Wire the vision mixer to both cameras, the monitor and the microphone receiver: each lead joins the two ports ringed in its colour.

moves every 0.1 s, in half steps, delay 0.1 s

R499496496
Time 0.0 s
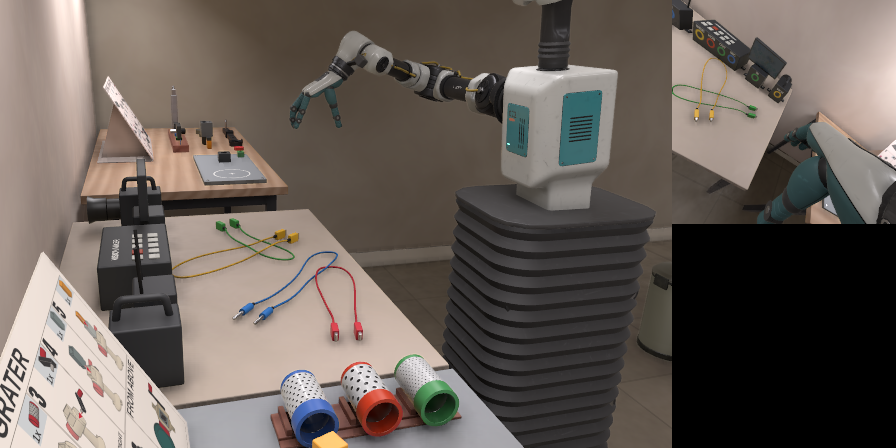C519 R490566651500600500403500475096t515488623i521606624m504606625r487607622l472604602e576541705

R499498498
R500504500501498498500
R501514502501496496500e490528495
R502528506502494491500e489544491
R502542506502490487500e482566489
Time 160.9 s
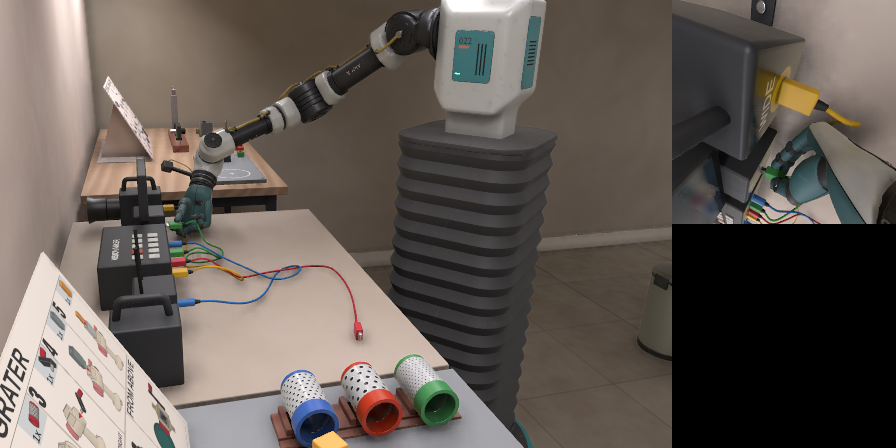C519 R411618584490506401493599507006t514528625i524549625m508549627r490543556l478542551e486551659

R511498501500500500500
R513498502
R513498502
R511498503
hold
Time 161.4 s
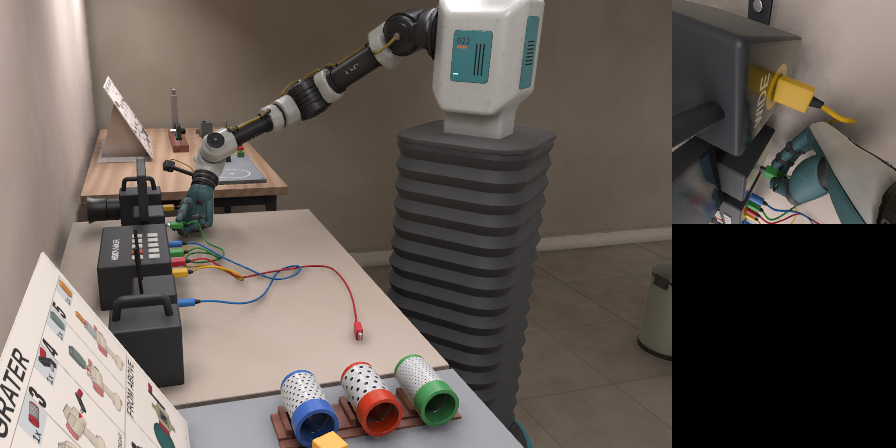C519 R412617585490506401492599507006t515528625i524549625m508549627r490543556l478542551e486550662

hold
hold
R503498495498502492500
R502500491496502487500
R499500490493504485500
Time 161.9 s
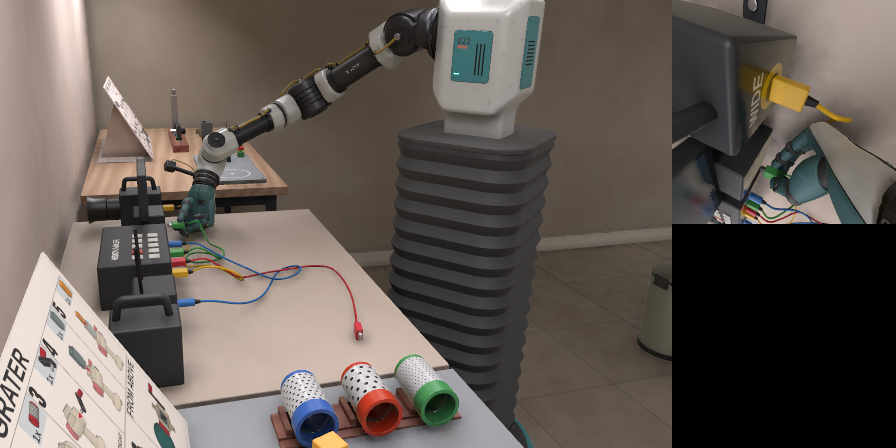C519 R413617585489506401495600506006t515528625i524549625m508549627r490543556l478542551e486550662

R498500488494504487500
R497498489
R495498489498502494500
R493498492
R491498492
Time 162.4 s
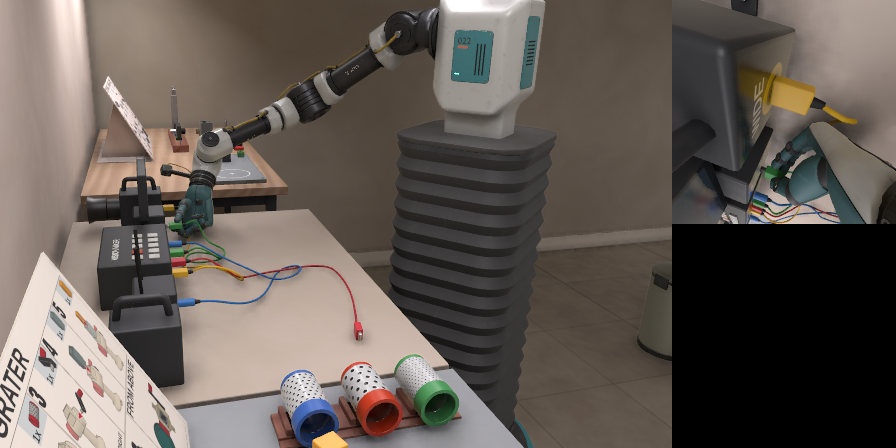C519 R412618584488505401503600505006t514528625i524549625m508549627r490543556l478542551e485552659

hold
hold
hold
R496496493
R501496496
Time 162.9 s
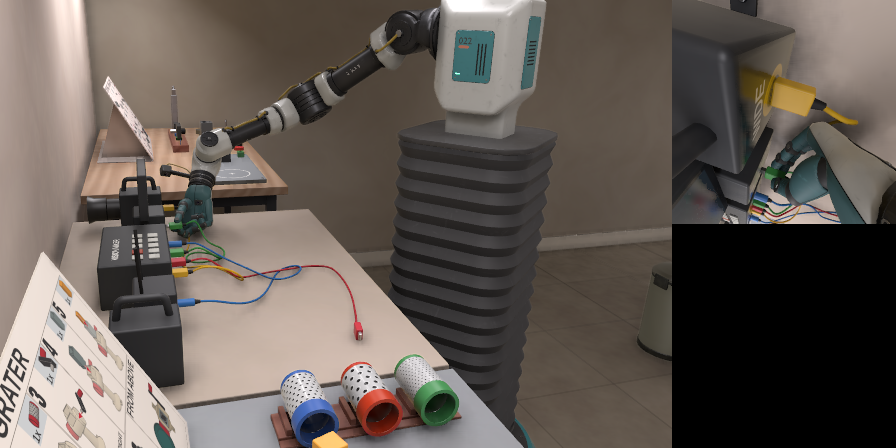C519 R412618584488505401504600505006t514528625i524549625m508549627r490543556l478542551e485552657

R506498498
R513498500
R515498502500500500500
R516498504
hold
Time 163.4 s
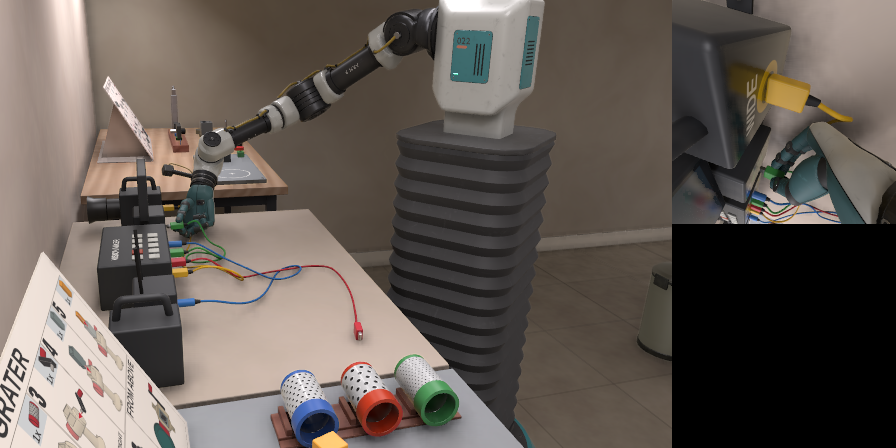C519 R413617584488505401503600505006t515528625i524549625m508549627r490543556l478542551e485551660

hold
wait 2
R500498500
R498496499499502502500
R493496498499504504500
R491496498
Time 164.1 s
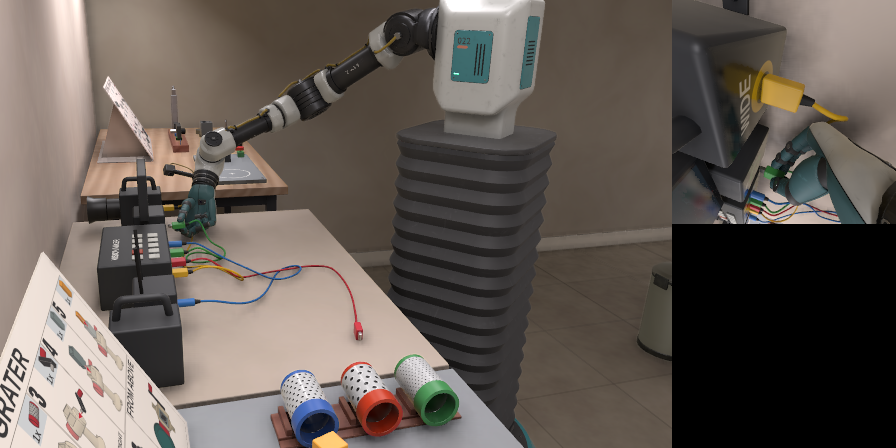C519 R414617584487505401503600504006t515528625i524549625m508549627r490543556l478542551e486550661

R491496497501502502500
R493496496
R494496495
R492494494
hold
